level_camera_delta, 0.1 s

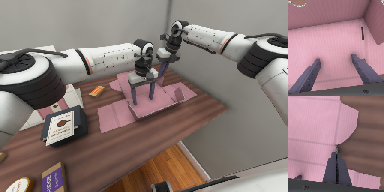R 102 322 537, -21 97 13, 89 13 43, 2. L -4 372 370, 0 100 1, -90 0 -43, 85. Base. Head -13 43. Camera 387, 0 68 73, 100 0 0

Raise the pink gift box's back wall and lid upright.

R504499497502500501503 L500522500500500500501 B500500500
